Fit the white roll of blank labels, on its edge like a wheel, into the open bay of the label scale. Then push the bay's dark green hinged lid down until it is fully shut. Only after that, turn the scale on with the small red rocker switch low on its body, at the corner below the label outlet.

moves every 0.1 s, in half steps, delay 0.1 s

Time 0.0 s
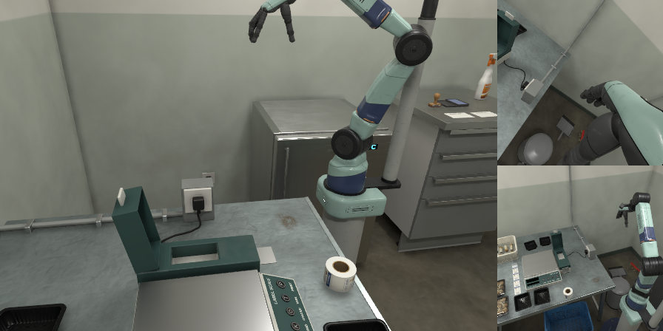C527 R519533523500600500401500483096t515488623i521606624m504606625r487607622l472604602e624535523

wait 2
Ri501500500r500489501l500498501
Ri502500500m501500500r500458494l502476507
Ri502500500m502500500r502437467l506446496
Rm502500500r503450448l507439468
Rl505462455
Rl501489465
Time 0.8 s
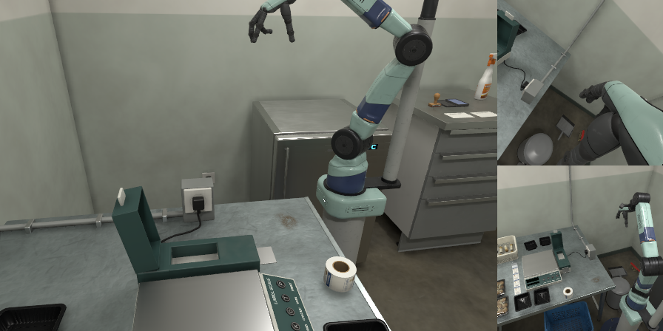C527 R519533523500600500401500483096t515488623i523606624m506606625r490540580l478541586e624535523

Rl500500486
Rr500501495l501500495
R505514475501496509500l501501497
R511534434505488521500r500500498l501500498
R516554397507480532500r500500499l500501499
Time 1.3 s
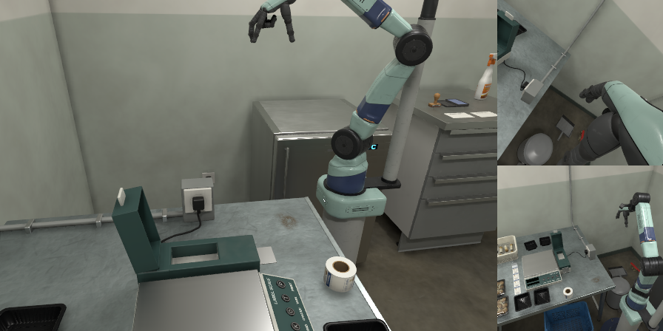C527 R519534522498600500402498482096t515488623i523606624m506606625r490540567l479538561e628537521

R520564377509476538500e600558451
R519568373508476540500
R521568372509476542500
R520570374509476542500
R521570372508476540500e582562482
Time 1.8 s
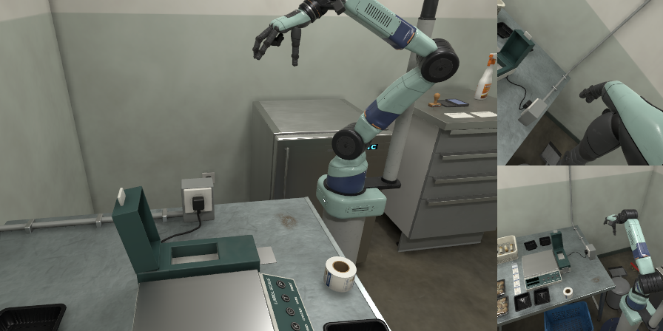C527 R522547497471596504410475465096t515488623i523606624m506606625r490540566l479539560e647549513

R521570372508476540500e573560486
R519572373508476540500e565556489
R520572374508476540500e557550495
R520572374508476540500e547544497
R520572377508474540500e537536501
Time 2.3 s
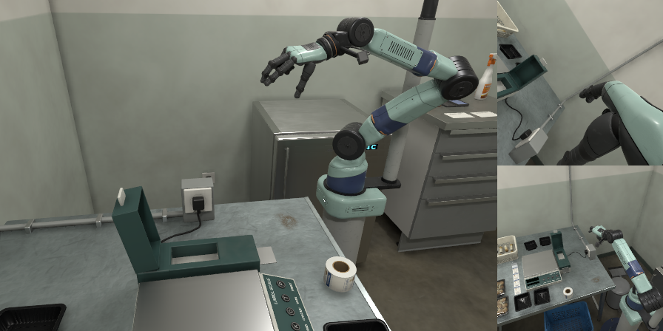C527 R524561471445583504427454449096t515488623i523606624m506606625r490540566l479539560e660560511

R521572382510474539500
R523572389509472538500
R525574395509472535500
R525574405510470532500
R525576413512468528500
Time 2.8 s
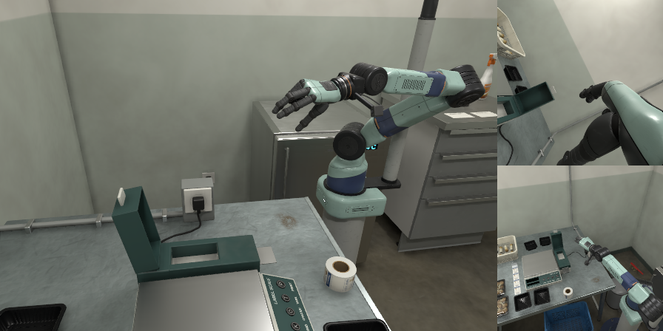C527 R528575447425566497453442434096t515488623i523606624m506606625r490540566l479539560e663562513

R529574422514466527500
R531574428514466524500
R534574436515466521500
R534576443516464520500
R535576452517462518500
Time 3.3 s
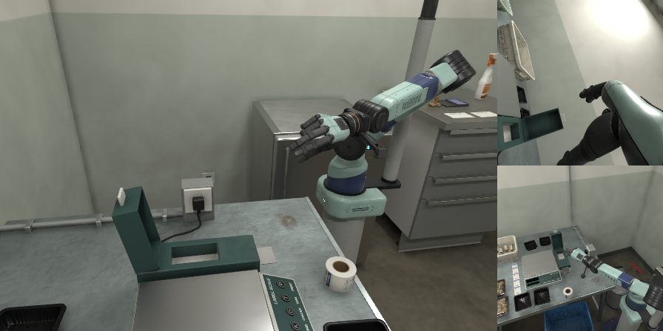C527 R533590431416552484480444420096t515488623i523606624m506606625r490540566l479539560e652550519

R538576460519462516500
R539574466519460514500
R542574473520460511500
R542574481521460510500
R544576487523460506500
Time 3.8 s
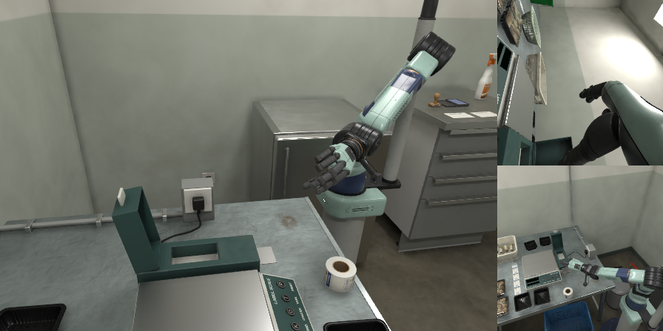C527 R541605423417546469509455411096t515488623i523606624m506606625r490540566l479539560e634539522

R544576494525460505500
R545576498527458504500
R547574502527458504500
R547576504528458502500
R547576504528458502500
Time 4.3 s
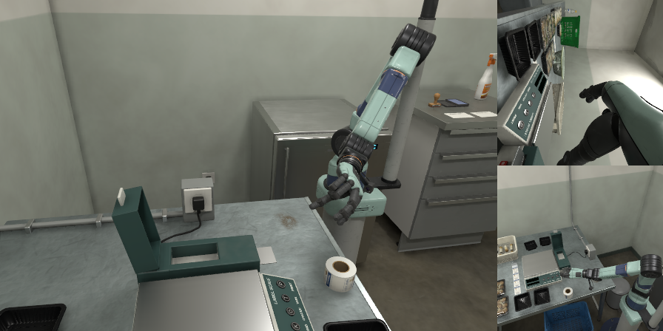C527 R551621421426550455536472411096t515488623i523606624m506606625r490540566l479539560e621535522

R545576505528458502500
R545576505528458502500
R547576504528458502500
R547578504530458501500e500518451
R547576504528460502500e517526440
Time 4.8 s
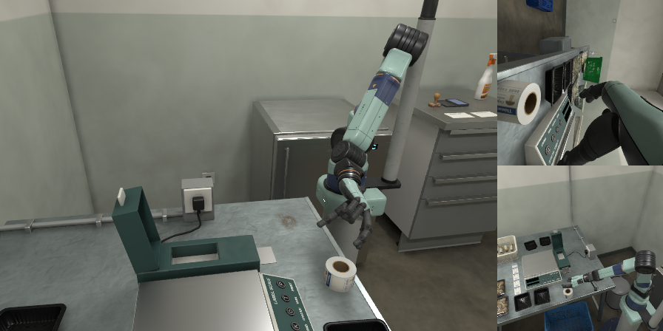C527 R561637421440558445562490422096t515488623i523606624m506606625r490540566l479539560e616536515

R537562504524468500500e526528446
R522538504516480501500
hold
R503506501
R500502500
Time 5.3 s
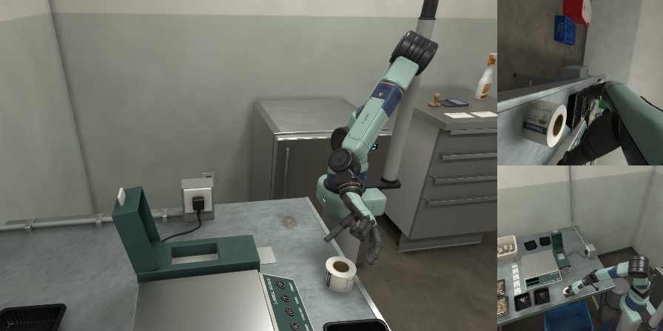C527 R567646422449565443575500433096t515488623i523606624m506606625r490540566l479539560e620539508

hold
R499506498t500505501i500494501m500495500
R493528493
R488552486t500505501m500495500
R487562485t500505501i500498500m500499500
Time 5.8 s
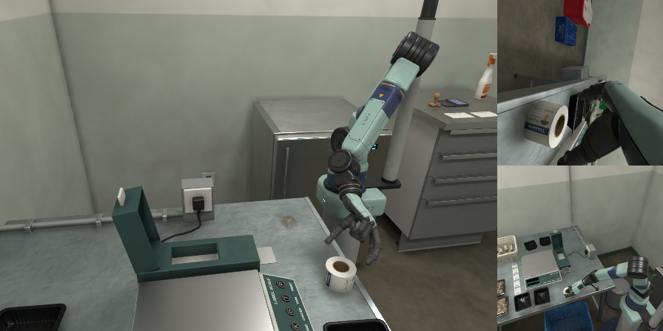C527 R566649421449565444575500433093t515492624i523600625m506602625r490540566l479539560e621542503

R488562489t500501500i501500500m500498500e521556418
R493554493e528558428
R494546495e525552441
R498530497
hold
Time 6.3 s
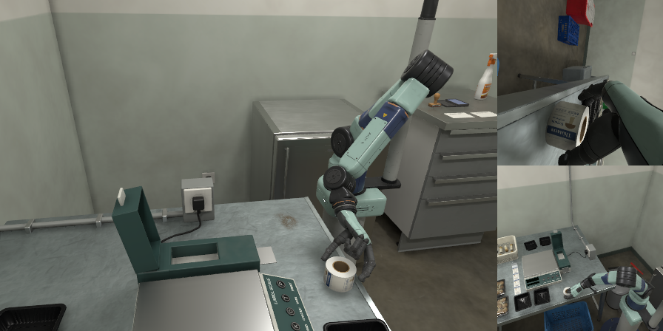C527 R564661419449565444574500433091t515494624i524600625m506600625r490540566l479539560e626553489

hold
hold
Rt500502500i500498500m500499500
Rt500506500i500495500m500495500
Ri500495500
Rt500506500i500495500m500495500
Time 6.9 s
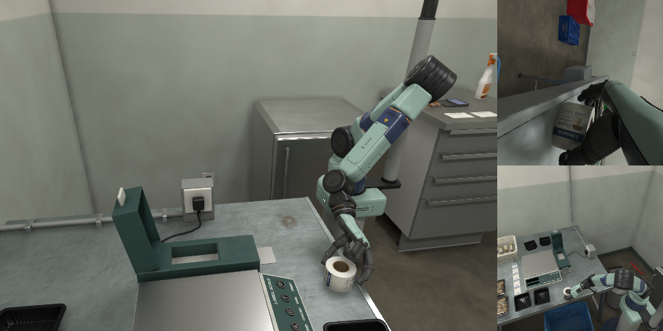C527 R564661419449565444574500433081t515499624i524595625m506596625r490540566l479539560e626553489

Rt500506500i500495500m500495500
Rt500506500i500495500m500495500
Rt500506500i500495500m500495500
Rt500501500i500495500m500495500
Rt500501500i500499500m501500500
Rt500509500i499497500m500497499r500500499l500500499
Rt500517500i499495500m500495499r500500497l500500497
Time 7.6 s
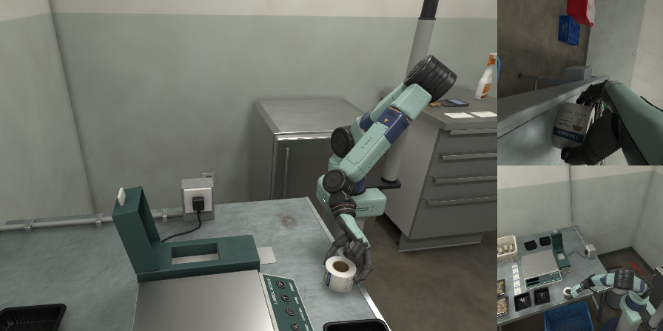C527 R564661419449565444574500433070t515504624i524588625m506590625r490540566l479539560e626553489

Rt501521499i499492500m500492499l501500497
Rt501519499i500491500r500500497
R500490500t501519499i500490500m500490499r500500497l501501497
R499476498r500500497
R494444499i499490500r500500497l500500498
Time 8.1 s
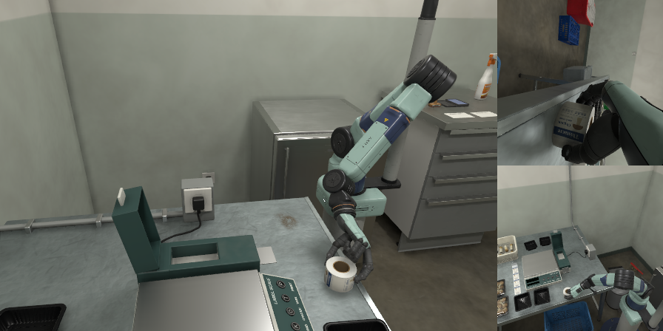C527 R564659419449565444575500433068t516506624i524588625m507590625r490540561l479540555e626552490

R487410499r500500497l500500498
R486408500
R488436501r500501497l500501498
hold
hold
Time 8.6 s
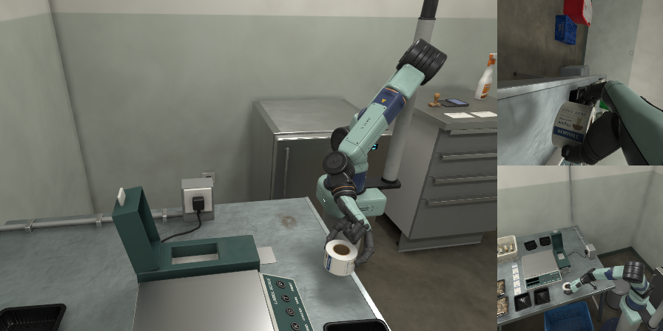C527 R562646419449565444574500433068t516506624i524588625m507590625r491541557l479540552e623543502

Rr499501499l500501499
hold
R496496498498502497500
R481482496498510487500r500502499
R461468496496520476500
R445456494496528469500
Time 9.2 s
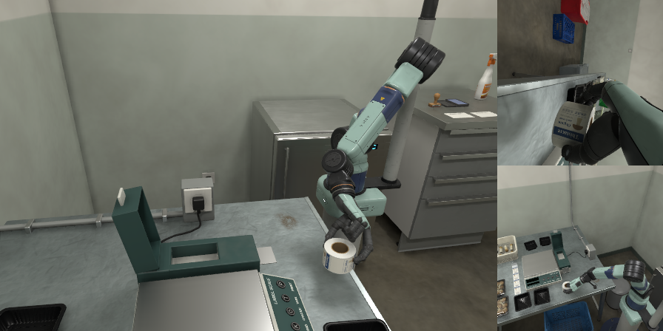C527 R558643419451568446570494429068t516506624i524588625m507590625r490543556l478541551e621542503

R439452493495532467500e460480520
R439452493496534466500
R439450493496534466500
R438452494495532465500
R436450495493532466500
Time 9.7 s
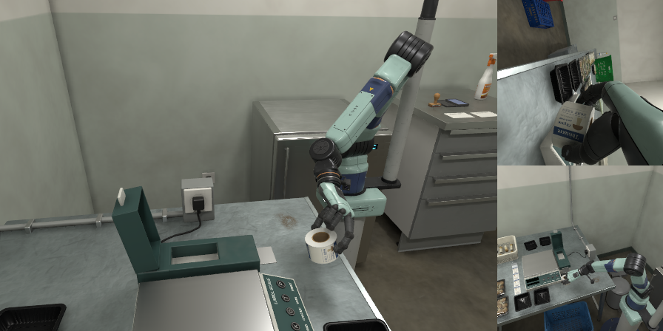C527 R546634418457578454548476415068t516506624i524588625m507590625r490543556l478541551e614539506

R438452494493532466500
R438452494495534467500
R438452494496534466500
R438454494496534466500
R438456494493532466500e476498500
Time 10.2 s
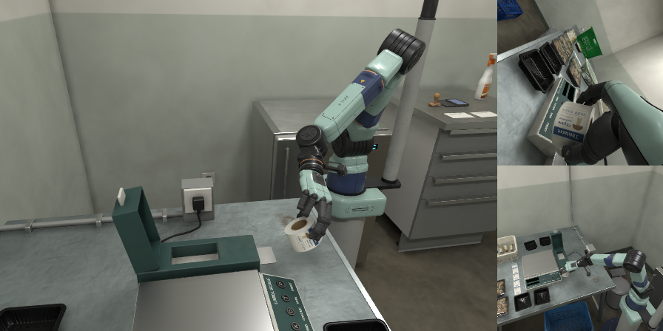C527 R535626417466585460522466409068t516506624i524588625m507590625r490543556l478541551e609538507

R438460494493532466500e475500495
R436464495492532467500
R438468494492534467500
R439474496492534467500
R439476496492534467500
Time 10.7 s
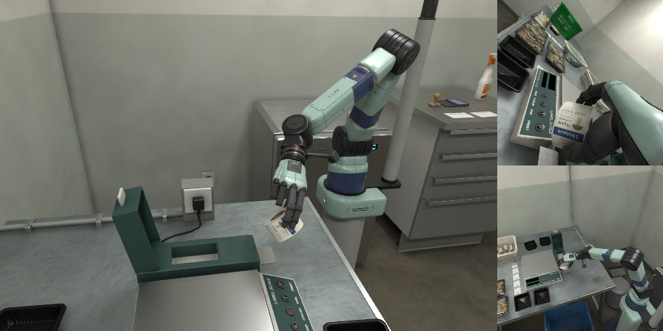C527 R523619416479590462491459409068t516506624i524588625m507590625r490543556l478541551e605539505

R437480497492534467500
R437484497492534467500
R436488495490534468500e476514475
R439492496490534471500
R437498497490534471500
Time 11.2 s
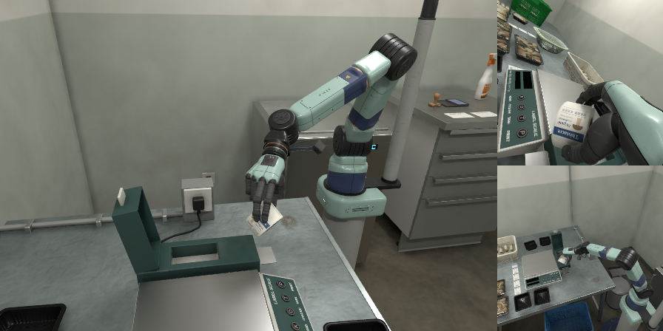C527 R510616415491591460461459418068t516506624i524588625m507590625r490543556l478541551e600541499

R439502496488536469500
R437508497488536469500
R439512496487536470500
R438516499488536472500
R440516497488536472500e471522472
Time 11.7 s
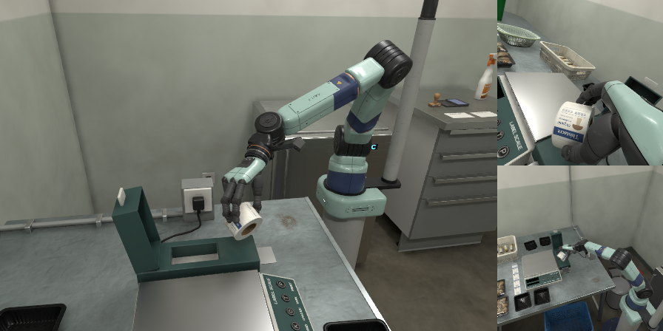C527 R498617414499588453433465434068t516506624i524588625m507590625r490543556l478541551e595546492

R438518499488536472500e470524470
R440518497487536470500e474532462
R437518497487536470500e480540453
R437518497487536470500e478542454
R434518496488536472500i500491500m499491500
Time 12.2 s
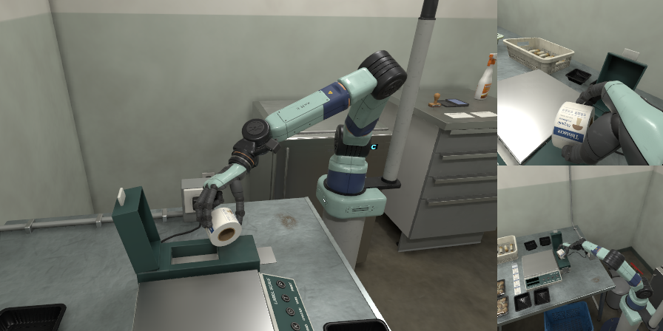C527 R485621414505583445413476457068t515506624i524588625m506590625r490543556l478541551e590553484

R433520498488536472500
R430522497488536472500
R433522498486534473500
R453516498
R474508498496512491500
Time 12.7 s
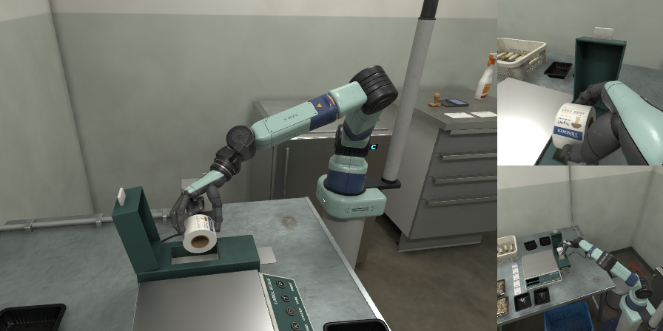C527 R472625413506577437402491480066t515507624i525586625m505590626r490543556l478541551e583560478

hold
hold
hold
R501502502497500499500
R503512501486500497500
R504522502475500495500e477490516
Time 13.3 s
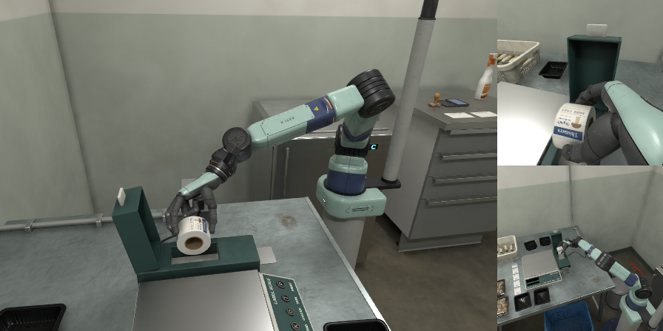C527 R471626413506576435402493482066t515507624i525586625m505590626r490543556l478541551e582561478

R502534503477500494500e475496510
R501542504e478506500
R501548502492500498500
R500550500
R500542500
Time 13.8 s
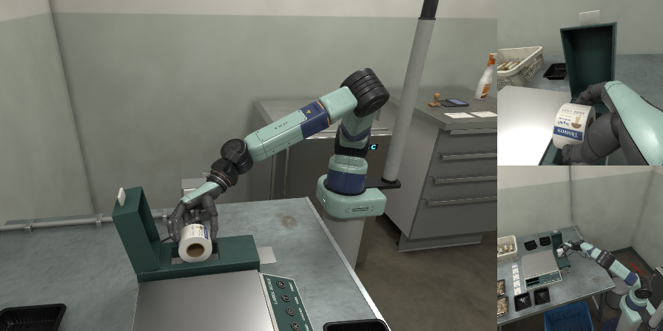C527 R472633413508568427402493483066t515507624i525586625m505590626r490543556l478541551e578562477

R500530500500500500500e501524480
R500518500
hold
R500504500
Rt502518499i498492500m501489499
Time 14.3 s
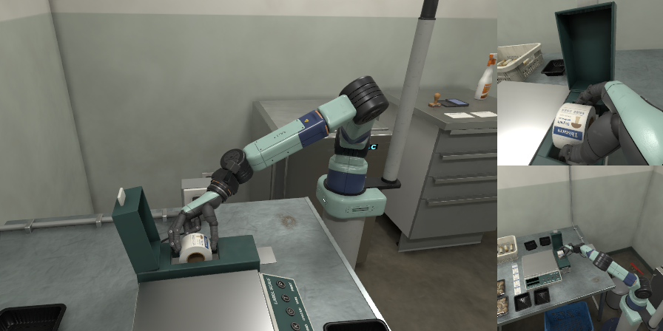C527 R471638413508568427402493483066t515507624i525587625m505590626r490543556l478541551e578565475

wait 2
Rt500509500i499496500m500495500
Rt499500500i501500500m499500500
Rt500498500i500502500m500502500
Rt500496500i500504500m500504500
Rt500489500i499511500m500510500r500499502l500499502
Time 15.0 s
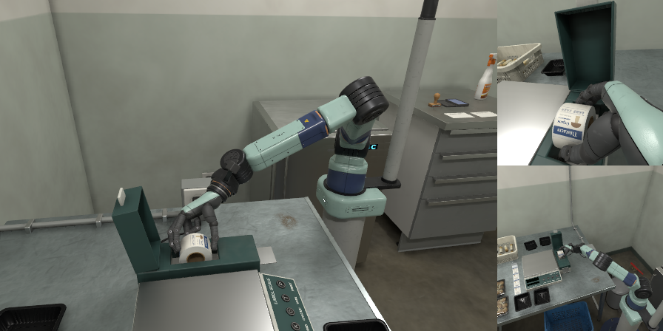C527 R472638413508568427402493483074t516503625i525591625m506594626r490543556l478541551e578566475

Rt499489500i499512500m500510500r500496503l501497503
R500500500t499493500i499507500m500504500r500499505l500498505
Rt499493499r500499503l500499503
R501486512t499495499m501500500r500500507l500500505
R500462532t499501500i500497501m501498500r500499504l501500503
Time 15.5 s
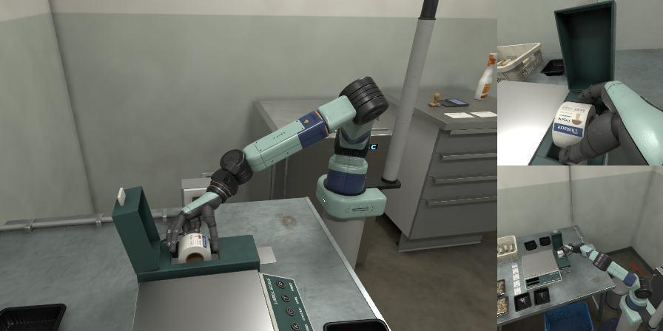C527 R471638413508568427402493483085t516500626i524600626m506600626r490540562l478539557e578565475

R493440551501496504500t499508500i500494501m500495500r500501500l501501500
R484432562502492511500t500513501i500493501m500494500r500500497l501501497
R473438563502484518500t500493498i500502499m500501499r500500502l500500502
R461446563503478525500r500499503l500500502
R453454562502474530500r500500502l500500502
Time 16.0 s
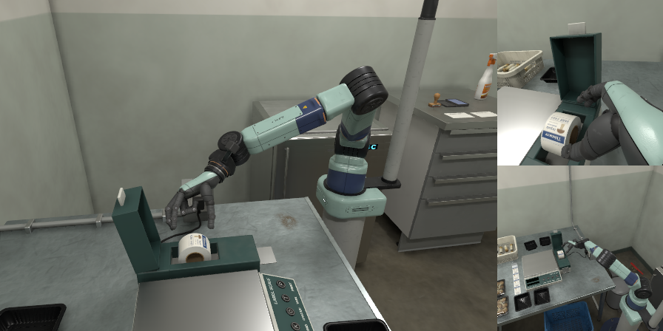C527 R468626424507569428404485476084t515499625i524597626m506598625r490540565l479539559e577559481

R446456559502472535500t500496500m500501500r500500501l500500501
R440462554502470538500
R432464542502470538500
R418470529502470535500
R405474514502472535500
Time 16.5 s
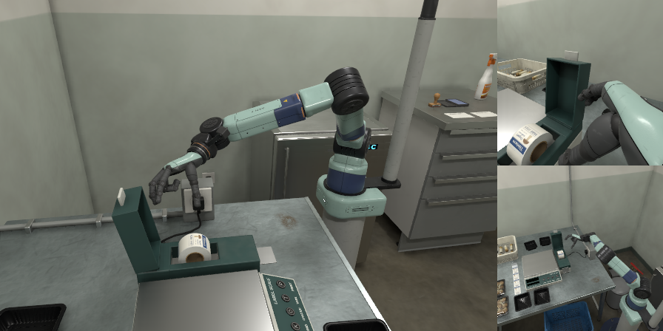C527 R455618434504572431418463457089t515495625i524599625m506599625r490540566l479539560e564563483

R391480497503472532500e391580500
R381484482502474530500
R390492464500474529500
R414498445499478527500
R451506422500482524500
